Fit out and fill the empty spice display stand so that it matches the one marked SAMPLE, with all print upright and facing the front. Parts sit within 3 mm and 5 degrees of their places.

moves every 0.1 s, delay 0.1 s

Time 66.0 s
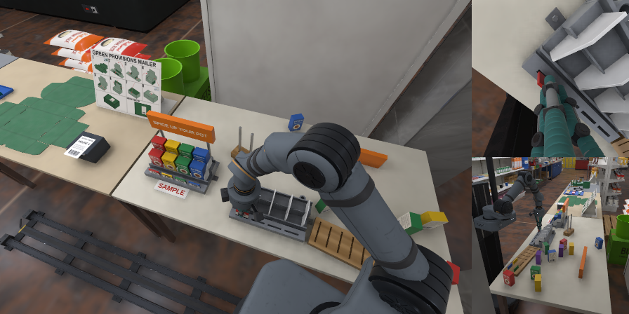C554 R508689322500600500535500594010e536571297

R499503499
R499505499
R500505500
R500505500
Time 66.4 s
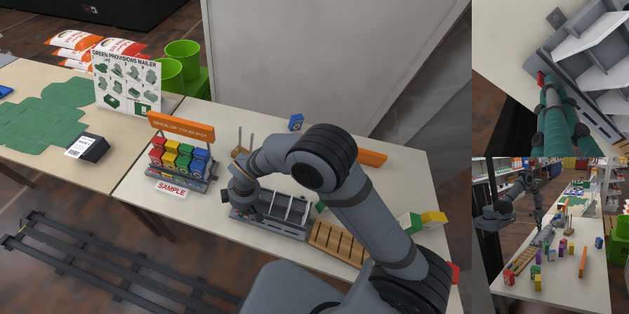C554 R508691322500600500535500594010e535572297

R500506500
R500506500
R500506500
R500504500
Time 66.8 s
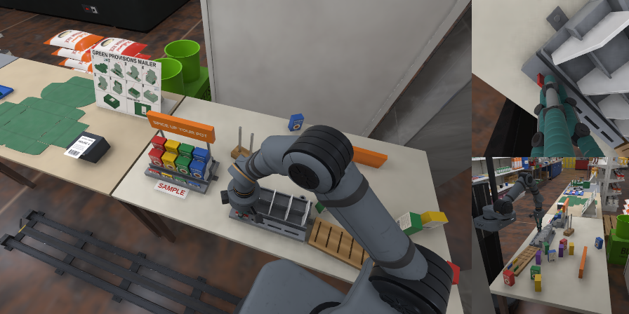C554 R508694322500600500535500594010e534573298

hold
R500500500
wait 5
R500500500500500500514
hold
